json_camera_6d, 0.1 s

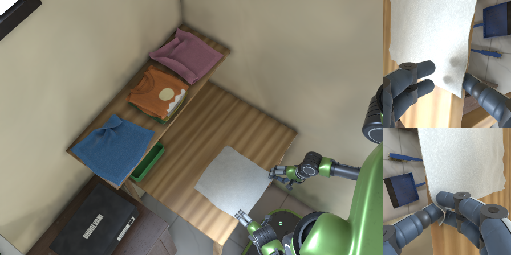R 357 211 1750, -73 9 68, -55 -66 -51, 0, tips 0 -11 142, 12 -3 144, -12 -2 144. L 215 387 1673, -43 -29 85, 56 66 51, 27, tips 0 22 145, 12 -21 147, -12 -21 147. Base. Camera 2493, -4 -44 -90
{"right": {"position": [0.357, 0.211, 1.750], "rotation": [-0.406, 0.746, -0.528, -0.555, -0.660, -0.507], "gripper": 0.000, "thumb": [0.000, -0.011, 0.142], "index": [0.012, -0.003, 0.144], "middle": [-0.012, -0.002, 0.144]}, "left": {"position": [0.215, 0.387, 1.673], "rotation": [0.712, -0.692, 0.119, 0.556, 0.659, 0.506], "gripper": 0.027, "thumb": [0.000, 0.022, 0.145], "index": [0.012, -0.021, 0.147], "middle": [-0.012, -0.021, 0.147]}, "base": [0.000, 0.000, 0.000]}

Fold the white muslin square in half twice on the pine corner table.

{"right": {"position": [0.358, 0.212, 1.751], "rotation": [-0.407, 0.744, -0.530, -0.556, -0.662, -0.503], "gripper": 0.000, "thumb": [0.000, 0.011, 0.130], "index": [0.012, -0.021, 0.133], "middle": [-0.012, -0.022, 0.133]}, "left": {"position": [0.214, 0.385, 1.672], "rotation": [0.712, -0.692, 0.120, 0.556, 0.660, 0.506], "gripper": 0.027, "thumb": [0.000, 0.022, 0.145], "index": [0.012, -0.021, 0.147], "middle": [-0.012, -0.022, 0.147]}, "base": [0.000, 0.000, 0.000]}
